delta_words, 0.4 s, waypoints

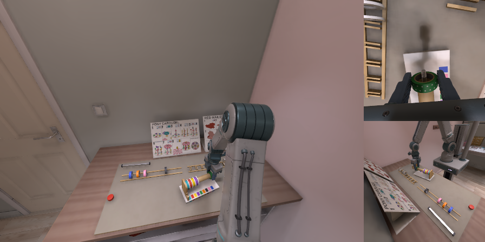R 177 653 476, 1 100 -1, 39 -1 -92, 43. Base. Camera 739, 0 50 87, 100 0 0

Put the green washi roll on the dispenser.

R left 61 near 26 tipaway 0 close 2 B500500500
